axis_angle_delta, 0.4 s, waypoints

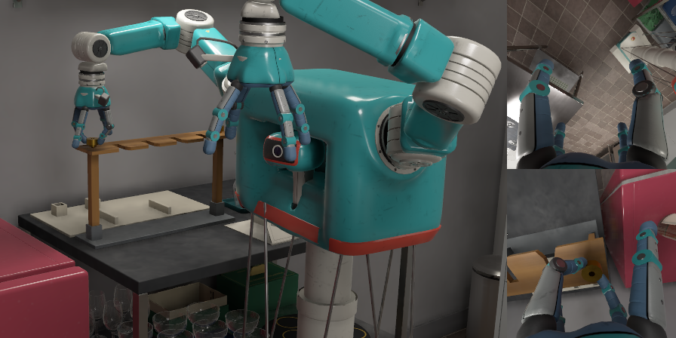R 307 -525 256, -1 0 -100, 66 -75 -1, 24, tips 0 -18 123, 84 0 118, 0 20 123, -84 0 118. L 435 399 436, 0 0 -100, 0 -100 0, 126, tips 0 73 123, 73 0 123, 0 -73 123, -73 0 123. Base. Camera 1017 1315 656, -52 -82 -23, -85 53 3

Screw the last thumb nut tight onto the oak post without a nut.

right position: 0.1 0.0 -0.1; rotation: 0.00 0.00 -1.00 53.8; gripper: 0.9; thumb: 0.0 1.1 -0.5; index: 0.0 0.0 0.0; middle: 0.0 -1.4 -0.6; ring: 0.0 0.0 0.0
left position: 0.0 -0.1 0.0
base: 0.0 0.0 0.0
